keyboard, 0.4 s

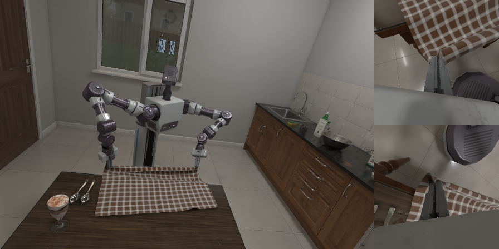R -348 818 1079, 8 99 15, 59 -16 79, 2. L 216 816 1221, -9 68 -73, -91 25 35, 2. Camera 832, 7 38 92, 98 -18 0

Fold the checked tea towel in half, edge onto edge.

R> d6 r59 s26 k3 e1 j2 z3 L> d7 r60 s26 k8 e1 l4 x2
